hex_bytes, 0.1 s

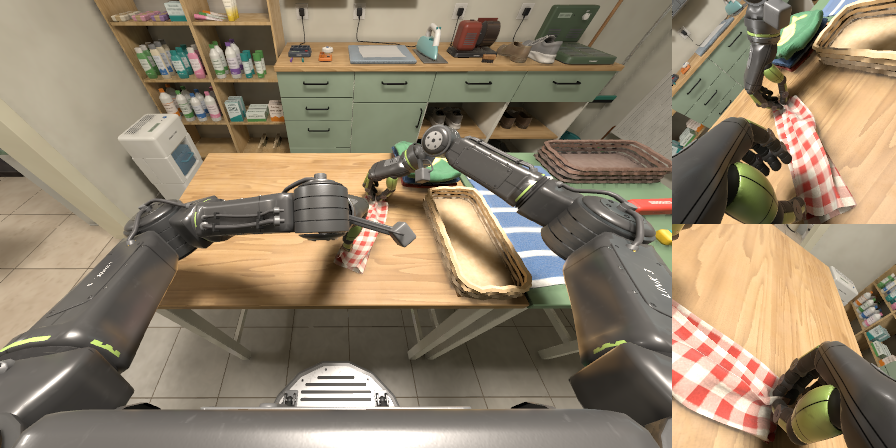R 121 454 481, -4 100 1, -93 -4 35, 0, tips 16 43 120, 21 57 123, 4 60 123, -13 59 122, -28 61 109. L 36 389 290, 2 100 5, -35 5 -93, 38, tips 15 -20 125, 21 -73 126, 4 -73 125, -13 -73 122, -28 -76 109. Base. Head 0 50. Camera 478, 0 77 64, 100 0 0

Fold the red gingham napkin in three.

803804801800800800FFF8058127F87FC7F27F880080080080080080080080080080080080080080080099B800800800800800800800800800800800800800800800800800800800800
